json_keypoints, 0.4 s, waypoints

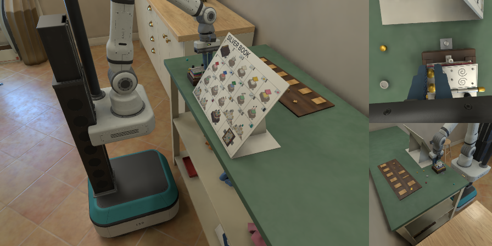R 454 -23 927, 0 -22 -98, -100 -1 0, 11. Base. Camera 12 -1033 1506, 23 73 -64, 95 -31 -1
{"arm": {"points": [453.2, 3.1, 1043.9, 469.1, -22.7, 926.7, 438.3, -23.0, 926.7]}, "base": [0.0, 0.0, 0.000]}

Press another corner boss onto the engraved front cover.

{"arm": {"points": [452.9, 3.1, 1041.2, 476.6, -22.4, 924.0, 430.7, -23.2, 923.9]}, "base": [0.4, 0.0, 0.000]}
